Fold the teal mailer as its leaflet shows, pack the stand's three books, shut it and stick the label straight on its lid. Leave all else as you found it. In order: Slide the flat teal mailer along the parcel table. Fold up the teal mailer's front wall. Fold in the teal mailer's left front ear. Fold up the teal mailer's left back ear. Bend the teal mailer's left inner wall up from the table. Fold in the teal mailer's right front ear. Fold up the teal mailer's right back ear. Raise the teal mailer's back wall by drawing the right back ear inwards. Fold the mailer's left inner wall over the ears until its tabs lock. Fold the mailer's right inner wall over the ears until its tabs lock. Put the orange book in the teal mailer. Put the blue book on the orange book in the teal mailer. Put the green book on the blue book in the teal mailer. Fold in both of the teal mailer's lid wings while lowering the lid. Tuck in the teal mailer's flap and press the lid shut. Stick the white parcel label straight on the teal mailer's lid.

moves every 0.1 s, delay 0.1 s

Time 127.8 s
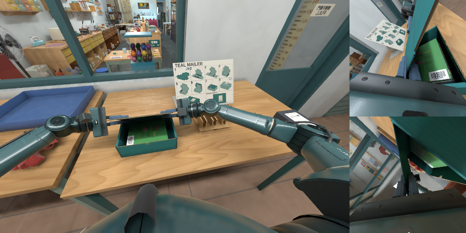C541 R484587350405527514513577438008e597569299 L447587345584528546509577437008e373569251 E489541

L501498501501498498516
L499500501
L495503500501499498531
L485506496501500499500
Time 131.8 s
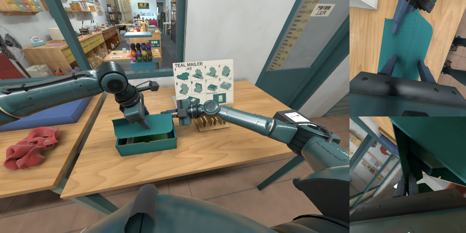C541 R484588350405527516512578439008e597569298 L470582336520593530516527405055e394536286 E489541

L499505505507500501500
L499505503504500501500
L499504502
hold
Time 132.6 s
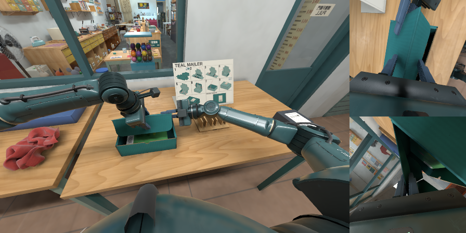C541 R484588350405526517511580441008e597570298 L470584338517589542515539409053e393537285 E489541

R500507493510499503500 L501513498510499504500
R500508494509499503500 L501512497510499504500
R500508495509499503500 L501511498509499503500
R500507495507499503500 L500510499508499502500e502503500
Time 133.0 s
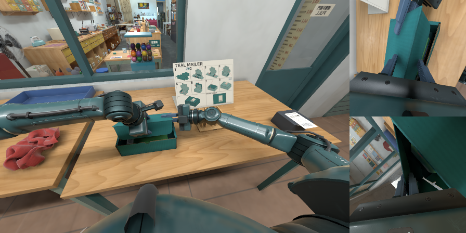C541 R484591348404521520510588454008e598575294 L471589336512584553513552416053e393540285 E489541

R500506496505500502513 L500507500507499502500
R500505496503500502500 L500504501
R503505496501499501524
R514503495
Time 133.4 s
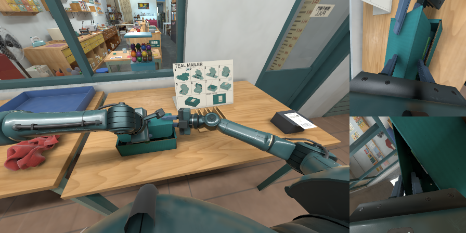C541 R484594347404517521508592460024e598580291 L471592335510580560513558420053e393542285 E489541

R527501493
R539497491e528492478
R544491492e531486476 L500501501
R539480497e526482482 L500502501
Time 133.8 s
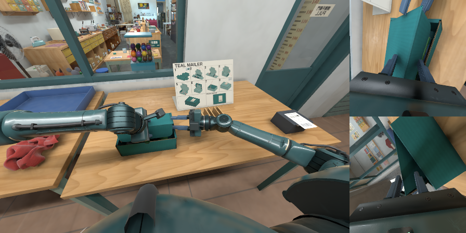C541 R498593343404517521508591460034e605578284 L471592335510580560513558420053e393541285 E489541

R531471502e520479489 L500504500500499501497
R528467505e516478493 L500508499498499501500
R526468506e514479493 L501511497495499501521
R515480503 L501516493491499501500
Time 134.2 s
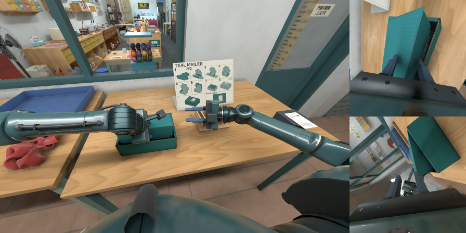C541 R512580344404517521508591460034e615569278 L471594334509581558513557419051e394542286 E489541

R504494501 L502518491489499500500
L501512494493499500500
L501505497
hold
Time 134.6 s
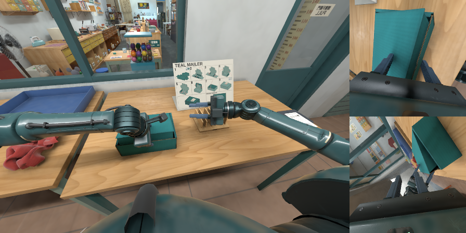C541 R514577344404517521508591460034e617566276 L471599331507587549514548413073e395543287 E489541

hold
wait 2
L500511497502499502515
L501522495505498503517
L501523497505498503500
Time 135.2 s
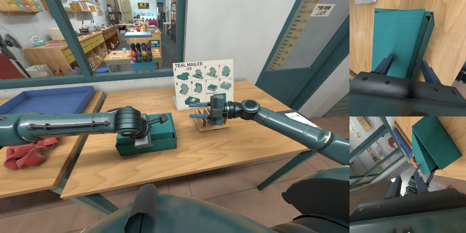C541 R514577344404517521508591460034e617566276 L471601331506586550514549414077e396545287 E489541

L500517500504499502500
L500512500
L500508500
hold
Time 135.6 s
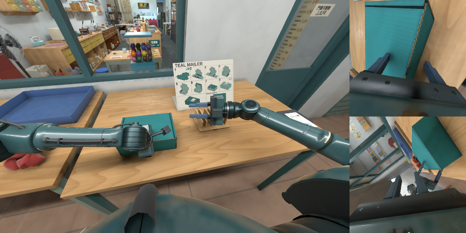C541 R514577344404517521508591460034e617566276 L472609330502583556513555418090e398550288 E489541

hold
hold
R514500504513503489500 L500478499
R528499507526506478500 L499454500498499500491e496472501
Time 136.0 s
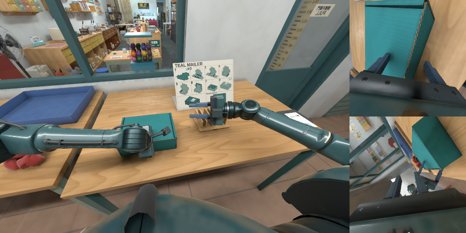C541 R515577344404519521510592462034e617566276 L472609330502583556513555418090e398550288 E489541

R534496508532507474500 L496449505497493497500e498469501
R534497508532507474500 L492461511495486494476
R533496509531507474500 L487474518492477490500
R533496509530507475500 L485483521490471487476
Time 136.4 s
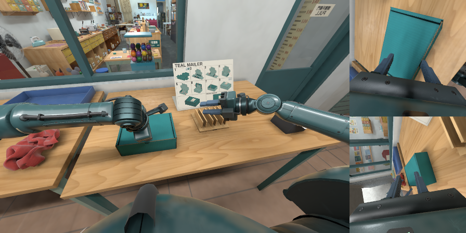C541 R530576348420539545545589503034e624551269 L469589333499586551530549418068e397539288 E489541

R532496509528505477500 L485488521490469487500
R529497507525503478500 L486490520491470487500
R528498507524502478500 L487491520491471487484
R528498507524501477500e502490491 L488490519491471488500e506497504
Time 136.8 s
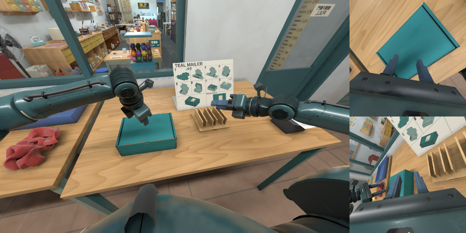C541 R543574351438542567574560531034e628539261 L463584343497593536572527436044e398539289 E489541

R528498507524501477500 L488490519491471488476
R530496507525501477500 L488489520491471488500
R531497506525500475500e503501483 L488489520490470487500
R532497507525499473500e503506482 L488488522491469487484e505501503
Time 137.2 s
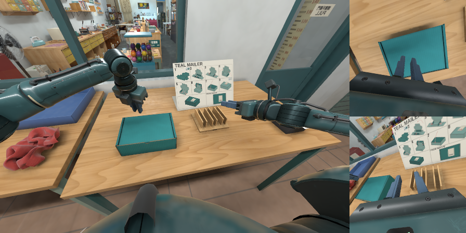C541 R556573353453535581588516544034e629535254 L458579351502598521596504473016e402539291 E489541

R534498507525498471500 L487487523491469487500
R535499506524497471500 L489489519492475489500
R535501505521497471500 L495495510496488495500
R532501505519497472500 L499499503
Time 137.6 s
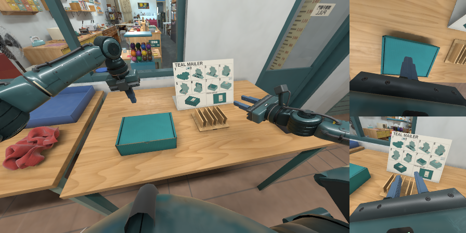C541 R571572356462522590582462544034e630537246 L453574360513599511598486514000e406537293 E489541

R523502503514497479500
R514502502508497486500 L499501500500500500500
R510501502505498490500
R511501502505499491500 L500500500
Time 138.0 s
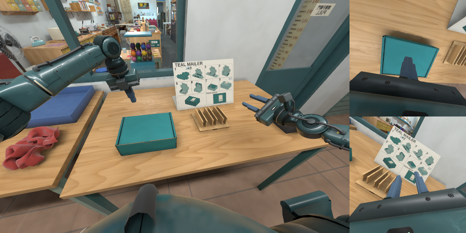C541 R580572357463517591564434538034e630542241 L453574360513599511598486515000e407537293 E489541

R512501501505498491500
R512501501505498490500
R512502501505499490500e493535489
R514503502505498488500e488547489
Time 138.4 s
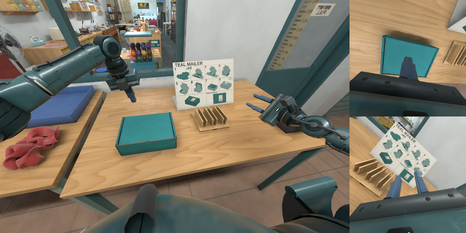C541 R585573357463516592553422534034e629551237 L453573360513599511598486515000e407537293 E489541

R520504503506495483500
R526506504508493478500
R531507504509492473500
R539510505509490467500
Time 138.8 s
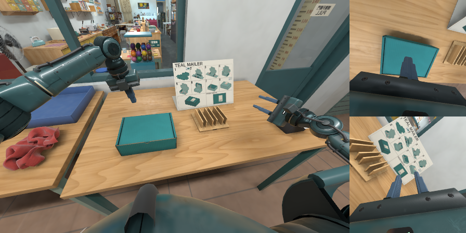C541 R595576359460518590525408529034e622572234 L453574360513599511598486515000e407537293 E489541

R537509505508490469500
R520505503505495483500
R506501501502499495500
R501500500500500499500
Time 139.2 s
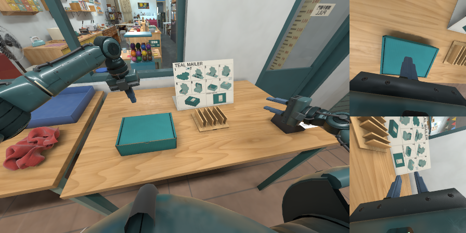C541 R607579360457524587490403522034e620576238 L453574360512599511598486515000e407537293 E489541

R500500500
B499499499
B498495493
B496488485
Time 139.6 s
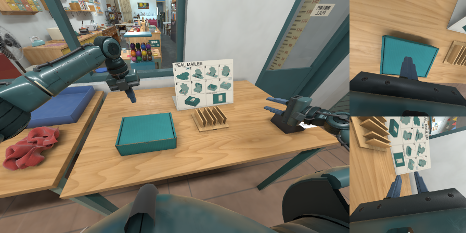C541 R607579360458524587489403522034e621576239 L453574360513599511598486515000e407537293 E489541

B495481477
B493475470
B491471465
B490468462
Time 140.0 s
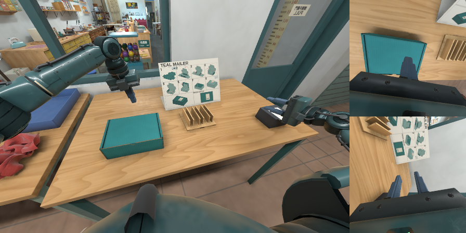C541 R607579360458524587489403522034e619576240 L453574360513599511598486515000e404537292 E489541

B490467461
B490468461
B491471464
B492476469
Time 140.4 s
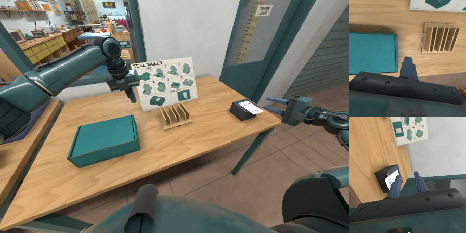C541 R607579360458524587489403522034e618576240 L453574360512599510598486515000e404537292 E489541

B494481476
B496487484
B498493492
hold
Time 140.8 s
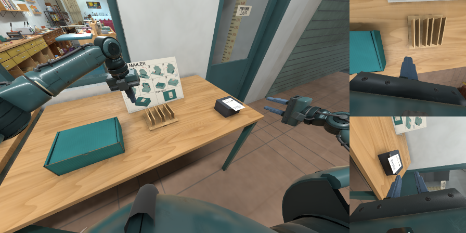C541 R607579360457524587490403522034e620576239 L453574360512599511598486515000e406537293 E489541

hold
hold
hold
hold
hold
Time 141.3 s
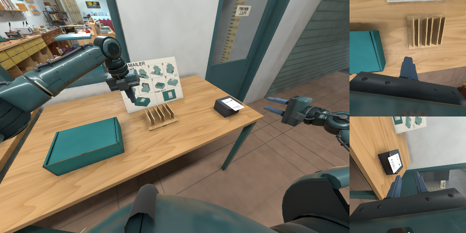C541 R607579360458524587489403522034e620576238 L453574360512599511598486515000e407537293 E489541

Re502496499
Re508484497
Re512474497
Re511473498
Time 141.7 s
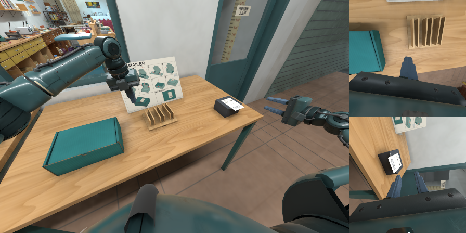C541 R607579360458524587489403522034e622573238 L453574360513599511598486515000e407537293 E489541

Re509475499
Re508476500
R500499500e507477501
Re506478503
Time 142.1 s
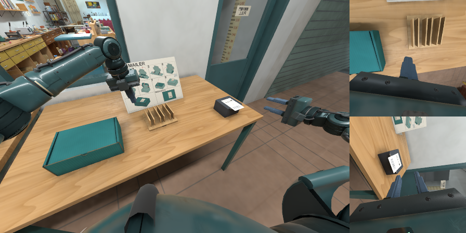C541 R607579360458524587490403522034e626562237 L453574360513599511598486515000e407537293 E489541

Re505480502
Re503484503
Re503483504
Re503483503
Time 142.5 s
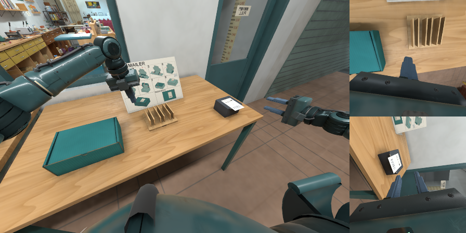C541 R607579360458524587490403522034e628553238 L453574360513599511598486515000e407538293 E489541

Re502486503
Re501487504
Re501487503
Re502486505
